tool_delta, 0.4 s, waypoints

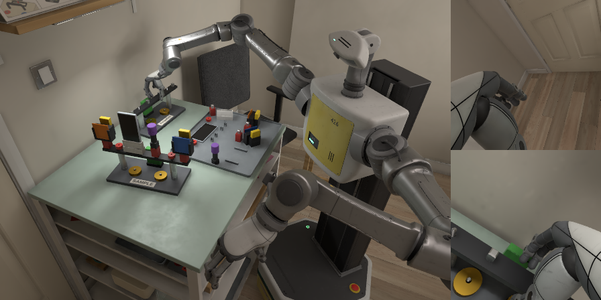R -336 745 1395, -2 100 -4, -88 0 47, 46, tips 13 19 134, 26 82 135, 7 82 135, -11 44 71. L 26 639 415, 0 100 0, 93 0 38, 104, tips 9 10 133, 25 -112 135, 6 -113 135, -11 -113 131. Base. Camera 872, 0 61 79, 100 0 0

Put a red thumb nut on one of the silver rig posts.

R521446477501500501488t500503500i500498500m500498500r500500501 L499500500500500500500 B500500500
